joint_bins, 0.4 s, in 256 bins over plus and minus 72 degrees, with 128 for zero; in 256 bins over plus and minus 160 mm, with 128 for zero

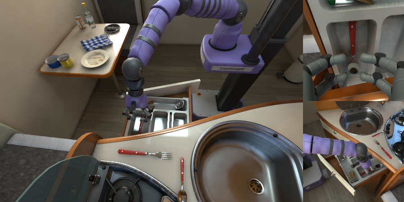R joints -29 66 44 60 -38 55 -110, 493 542 860, 2 25 -97, -100 5 0, 20, tips 18 -18 131, 18 18 131, -18 18 131, -18 -18 130. Torso joints 518. Camera 358 823 1426, 13 -56 -82, -99 -13 -7

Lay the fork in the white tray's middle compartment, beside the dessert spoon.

128 113 123 143 131 114 159 40 128 128 128 128 128 128 128 128 128 128 128 128 128
